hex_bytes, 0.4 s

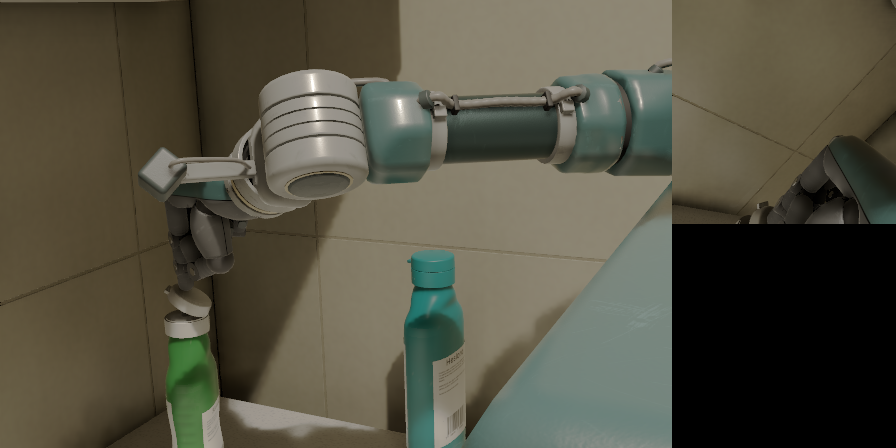R -137 208 717, -25 91 33, -54 -42 73, 0, tips 21 44 80, 17 46 124, 6 44 74, -10 40 66, -22 38 60. Camera 419, -1 23 97, 100 5 0

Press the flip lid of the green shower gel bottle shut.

82D7BB8CC800800800FFF800800800800800800800800800800800800800800800
